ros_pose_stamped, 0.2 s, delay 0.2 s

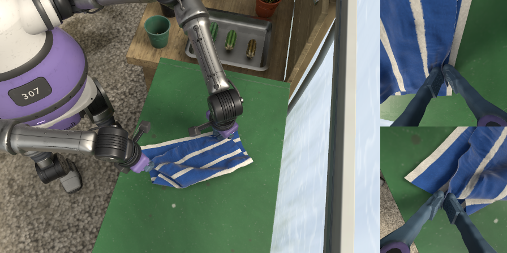R 558 197 1023, 4 29 -96, 96 25 12, 1. L 581 431 1017, -8 9 -99, -99 -12 7, 1. Camera 876 136 1886, -37 24 -90, 52 85 1
right_pose: {position: {x: 0.5578, y: 0.1973, z: 1.0228}, orientation: {x: -0.597, y: -0.789, z: -0.129, w: 0.070}}
right_gripper: {position: 0.0012}
left_pose: {position: {x: 0.5808, y: 0.4306, z: 1.0170}, orientation: {x: -0.747, y: 0.662, z: 0.061, w: 0.008}}
left_gripper: {position: 0.0014}

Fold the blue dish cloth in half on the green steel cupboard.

right_pose: {position: {x: 0.5577, y: 0.1973, z: 1.0225}, orientation: {x: -0.597, y: -0.789, z: -0.129, w: 0.071}}
right_gripper: {position: 0.0000}
left_pose: {position: {x: 0.5806, y: 0.4306, z: 1.0167}, orientation: {x: -0.747, y: 0.662, z: 0.061, w: 0.008}}
left_gripper: {position: 0.0000}
